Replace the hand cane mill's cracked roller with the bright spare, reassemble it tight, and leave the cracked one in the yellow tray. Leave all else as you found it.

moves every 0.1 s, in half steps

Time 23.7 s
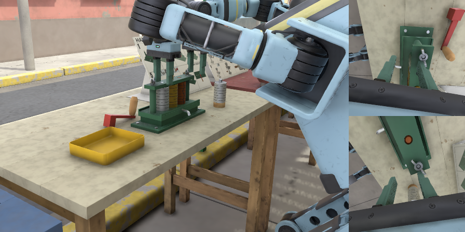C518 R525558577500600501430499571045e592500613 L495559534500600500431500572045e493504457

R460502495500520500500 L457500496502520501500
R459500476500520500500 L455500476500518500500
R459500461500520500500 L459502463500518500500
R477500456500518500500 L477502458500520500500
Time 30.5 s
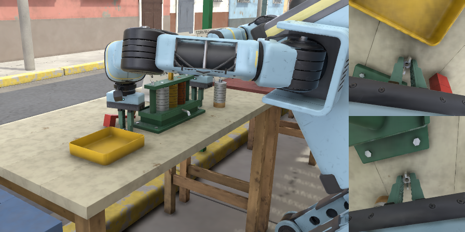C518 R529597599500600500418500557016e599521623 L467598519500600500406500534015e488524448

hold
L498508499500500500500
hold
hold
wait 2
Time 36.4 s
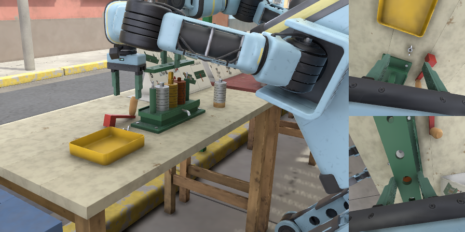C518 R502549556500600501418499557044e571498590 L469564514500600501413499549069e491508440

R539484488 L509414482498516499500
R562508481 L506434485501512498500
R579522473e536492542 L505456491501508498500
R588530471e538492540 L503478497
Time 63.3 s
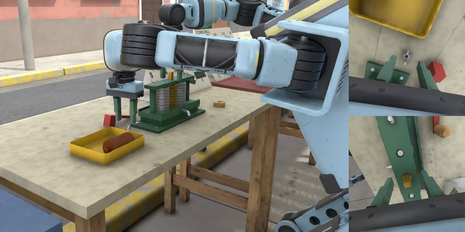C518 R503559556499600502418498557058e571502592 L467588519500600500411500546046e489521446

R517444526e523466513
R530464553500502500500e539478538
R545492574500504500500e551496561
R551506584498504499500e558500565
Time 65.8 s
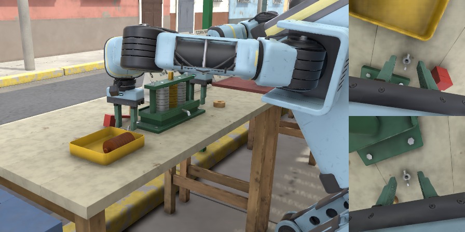C518 R529594599500600500424500565046e599517622 L467595519500600500411500546046e489522447

R501524498 L500524500
R501514498 L500512500
L500504500
hold
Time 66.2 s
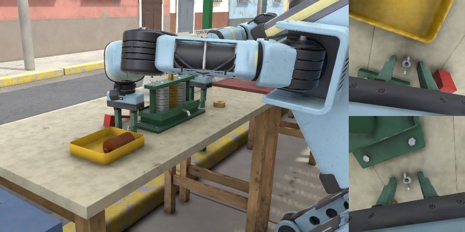C518 R529597598500600501424500565046e598519622 L467597519500600500411500546046e488524447

R500500500500500500462 L500500500499500502462
hold
hold
hold
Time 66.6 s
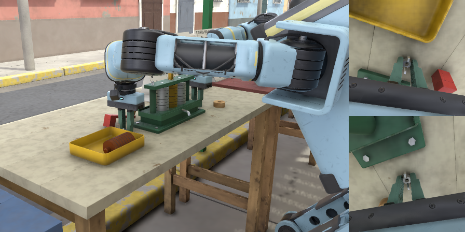C518 R529597599500600501424500565016e598519622 L467597519499600500411499546016e488524447

hold
hold
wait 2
R500482500 L500482500
R500462500 L502464501
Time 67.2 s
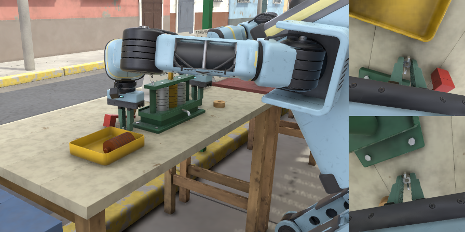C518 R529594599500600501424500565016e598519622 L467595519499600500411499546016e488523447

R497446495 L505448504
R495438490500498500500e500466494 L510436507501502498500
R490426483500496500500e493458488 L515424513501506498500
R486414477500494500500e490458485 L520416516500508500500
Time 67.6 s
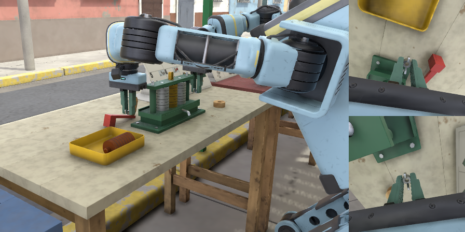C518 R527579596500600501422499563016e599511621 L469580521500600500413500548016e489517447

R485410475500494500500e490462485 L526410518500508500500
R483410474500494500500e489462482 L525408520500506500500
R482414470500494500500e484460477 L529414523500506500500
R480420463500494500500e479464473 L534424527498508499500
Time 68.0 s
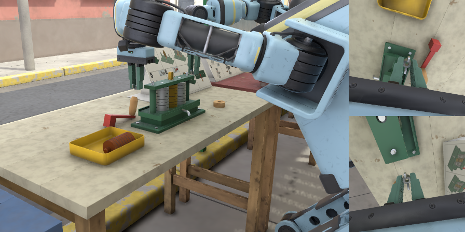C518 R524559589499600501420499560016e596503617 L476560526500600501415499553016e491508450

R473436450500494500500e466468465 L546438536500508500500
R467460440e459478461 L553460540500506500500
R471476450500498500500e464486467 L544476534500504500500
R480484467500496500500 L531486524501504498500
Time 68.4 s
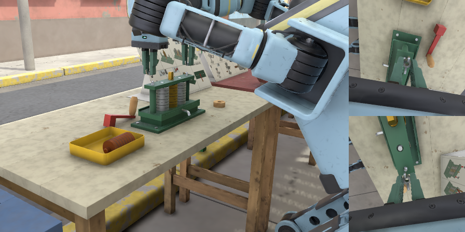C518 R518551578500600501418499557016e588497609 L486552534499600500418499557016e494502457

R490492485 L515494513
L505498504500500500500
R500500500 L500500500
hold
L500502500
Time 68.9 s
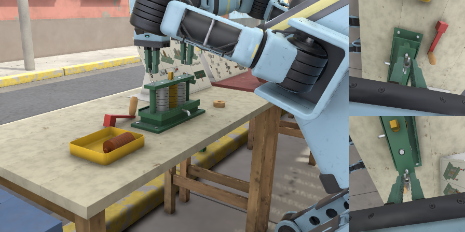C518 R517550577500600501417499556016e587497608 L487551535500600501418500557016e494502458

R502508501 L502510501
R504518501 L502520499
R502522501 L501524498
R499520502 L500522500
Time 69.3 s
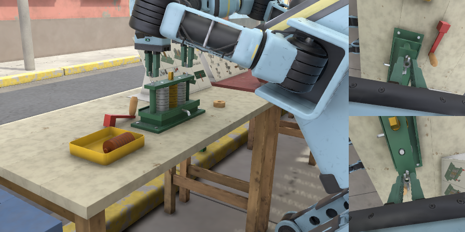C518 R517553577500600501417499556016e587499609 L487555535500600500418500557016e494503458

R500518500 L500520500
R500516500 L500516500
R500514500 L500514500
R500512500 L500514500
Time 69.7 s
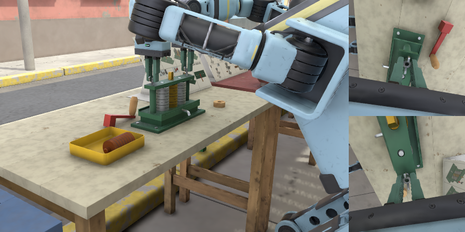C518 R517557577500600501417499556016e587500609 L487559535500600500418500557016e493505458

R500512500 L500510500
R500512500
hold
hold
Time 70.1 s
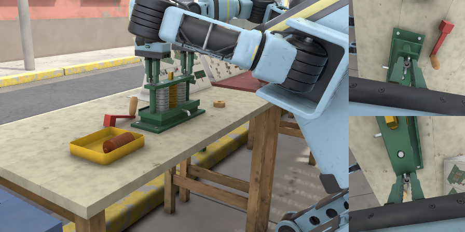C518 R517559577500600501417499556016e587501610 L487559535500600501418499557016e493506458

R500502500500546500500e503488497 L500504500500546500500
R500502500500592500500 L500504500500592500500
R500502500500606500500e502480492 L500504500500606500500e498510499
R500502500500608500500 L500502500500610500500
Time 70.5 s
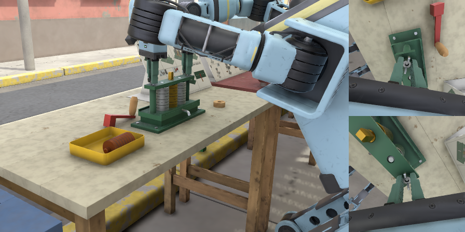C518 R517559577499600501450499587016e587498609 L487559535500600501450499587016e492507458

R500500500500608500500e501480490 L500502500500610500500
R500500500500610500500 L500502500500610500500
R501500498500608500500e503476488 L501502498502610501500
R501500498500600500500 L501502498500602500500
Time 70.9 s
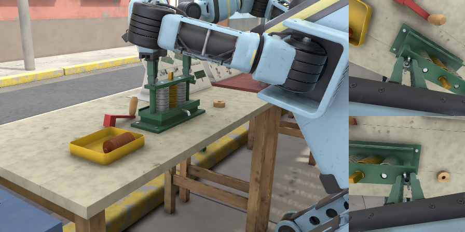C518 R517559577499600501540499591016e587494606 L487560535499600501541499591016e492510458

R501500498500562500500 L501502498500562500500
R501500498500522500530 L500502500500522500530
hold
hold
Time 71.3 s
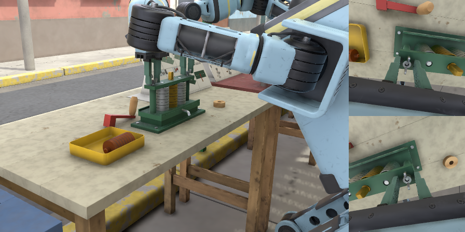C518 R517559577500600501564499577033e587492605 L487560535499600501564500577028e491511458

hold
R499500504500498500500 L499498502500498500500
R492496521500488500500 L492496519500488500500
R487494536500478500500 L487494536500478500500
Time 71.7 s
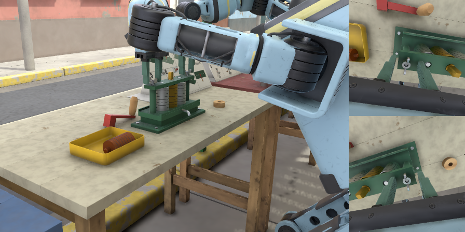C518 R517559578500600501563499578046e587493606 L487560535500600501563500578046e492511459

R492496541500474500500 L492496541500474500500e513490541
R499498537500472500500 L499498537500474500500
R507498531500472500500 L507498531500474500500
R517500526500474500500e518502516 L517500526500474500500
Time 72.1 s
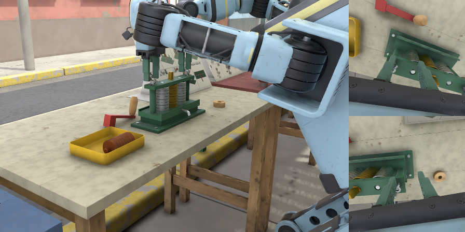C518 R516558586500600501543499590046e589496609 L486559544500600500544500590046e495510468

R534502512500474500500e532494520 L536500511500474500500
R547502497500474500500e536492521 L547500495502472501500
R538500484500474500500 L538500484502472501500
R520498475500472500500 L519500476500472500500
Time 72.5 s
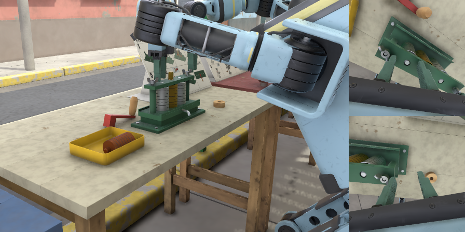C518 R524558587499600501525499597046e595495613 L494559544499600501524499597045e494509467

R499500468500472500500 L499500468500474500500
R485502464501472498500 L484502462500474500500
R469502470501474498500 L467500470501474498500
R456500481500474500500 L453500482501472498500
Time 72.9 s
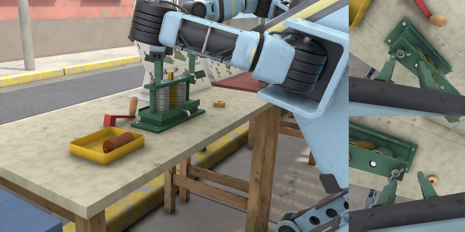C518 R521558581500600501504499600045e591496610 L491559538499600501504499600045e493508460

R448500493499472502500 L449500497498472499500
R448502506499474502500e465512477 L450502506498474501500
R462502522500474500500e477510485 L462502522499474502500
R479500536500474500500 L479500536500474500500
